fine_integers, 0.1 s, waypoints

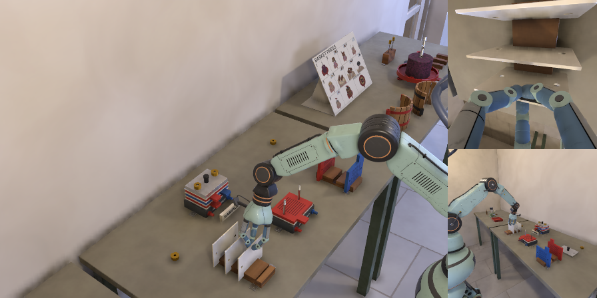R 557 275 109, 0 35 -94, -50 -81 -30, 0, tips 0 -7 145, 6 2 145, -9 5 146. Base. Camera -99 1203 1269, 52 -64 -57, -78 -62 -2
55684,27522,10907,-27045,7196,1332,0,0,-698,14530,557,224,14542,-866,530,14615,0,0,0

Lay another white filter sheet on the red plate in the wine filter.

55696,27519,10920,-27015,7214,1304,1877,0,1181,13318,-1819,-1074,12562,1744,-1052,12592,37,-4,-1
